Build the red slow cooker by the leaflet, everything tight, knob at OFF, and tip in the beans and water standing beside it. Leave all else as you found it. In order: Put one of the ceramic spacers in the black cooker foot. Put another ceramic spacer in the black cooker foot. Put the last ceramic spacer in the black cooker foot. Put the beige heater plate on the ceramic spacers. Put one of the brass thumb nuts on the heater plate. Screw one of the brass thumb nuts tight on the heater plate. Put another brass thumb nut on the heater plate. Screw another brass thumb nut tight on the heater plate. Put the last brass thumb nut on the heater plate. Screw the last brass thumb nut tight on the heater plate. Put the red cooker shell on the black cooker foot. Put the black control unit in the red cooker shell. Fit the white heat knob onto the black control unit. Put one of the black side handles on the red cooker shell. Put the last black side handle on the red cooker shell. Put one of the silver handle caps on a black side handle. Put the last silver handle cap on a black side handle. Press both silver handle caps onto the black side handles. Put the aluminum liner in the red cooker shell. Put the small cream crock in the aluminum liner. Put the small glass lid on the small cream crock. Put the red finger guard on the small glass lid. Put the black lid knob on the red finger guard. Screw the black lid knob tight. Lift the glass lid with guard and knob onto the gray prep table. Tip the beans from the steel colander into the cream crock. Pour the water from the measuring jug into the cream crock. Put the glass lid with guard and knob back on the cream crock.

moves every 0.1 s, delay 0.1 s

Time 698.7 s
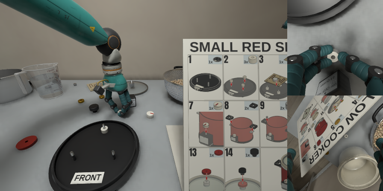C529 R591493310500600500429500571126t500425646i512574647m488574647e627442244 L475564336503600498411503546007t500513644i512488646m488488645e429468289 E500529

L500492500t500494498
L500482498501501500500t500495498m500504499
L498472491501507500500t500496499i500504499
L494467482500515500500i500503499
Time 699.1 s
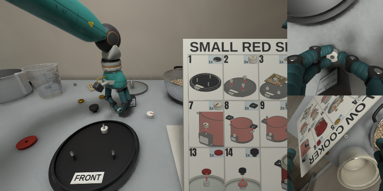C529 R591493310500600500429500571126t500425646i512574647m488574647e627442244 L475559335503600499412503547007t500512644i512489645m488488646e426462288 E500529

L490468470500526500500t500497499m500503499
L486474457499536501500i500502499e470469488
L484484449499541501500t500498499m500502499e469474487
L483492447499542500500e470482486
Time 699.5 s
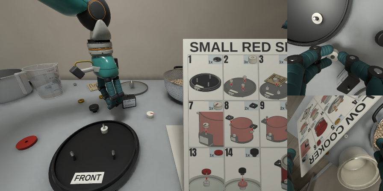C529 R591493310500600500429500571126t500425646i512574647m488574647e627442244 L470546320502600499439502579007t500513644i512489646m488488646e414450284 E500529

L483497447499542500500t500497499
L483497449499540500500t500495498i500503499m500504498
L485501452498536501500t500494498i500504499
L488501461499530500500t500495498i500503499
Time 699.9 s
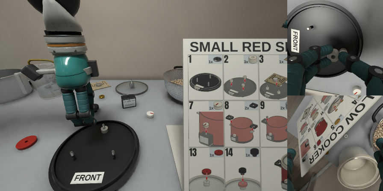C529 R591493310500600500429500571126t500425646i512574647m488574647e627442244 L463545298500600498495502600009t500513645i512488646m488487646e403445278 E500529

L492505475499520500500m500504499
L495510486499510500500t500496498
L498508494499504500500
L500503498
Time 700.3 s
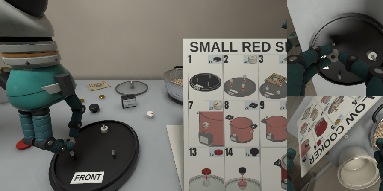C529 R591493310500600500429500571126t500425646i512574647m488574647e627442244 L460547289499600497520503598009t500513645i512488646m488486646e400446277 E500529

hold
Lt500494498m500505498
L500501500i500504498
L498507502
L497512503e503504503
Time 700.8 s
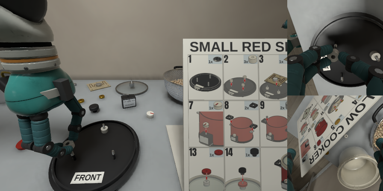C529 R591493310500600500429500571126t500425646i512574647m488574647e627442244 L460548288499600497521503598009t500513644i512488646m488487646e400447277 E500529

L498511502
L500507501
L500505500
L500506499
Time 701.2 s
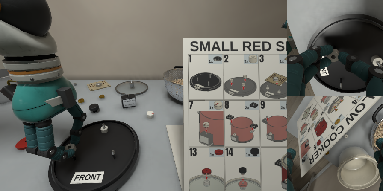C529 R591493310500600500429500571126t500425646i512574647m488574647e627442244 L459552289499600497521503598009t500513644i512489645m488487646e401448278 E500529

L500507500
L500508500
L500509500
L500509500
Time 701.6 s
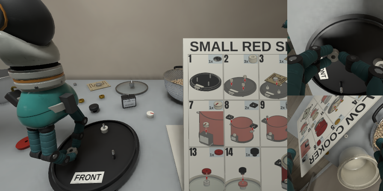C529 R591493310500600500429500571126t500425646i512574647m488574647e627442244 L459555289499600497521503598009t500513644i512488645m488487646e402450279 E500529

L500509500
L500509500
hold
L500502500
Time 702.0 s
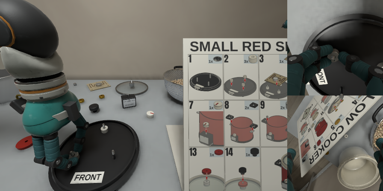C529 R591493310500600500429500571126t500425646i512574647m488574647e627442244 L459559289499600497521503598009t500513644i512488645m488487646e403453280 E500529

hold
L500500500
Lt500495498i500503499
Lt500498500i500501500m500501500
Lt500501500i500499500m500499500
Lt500502500i500498500m500498500
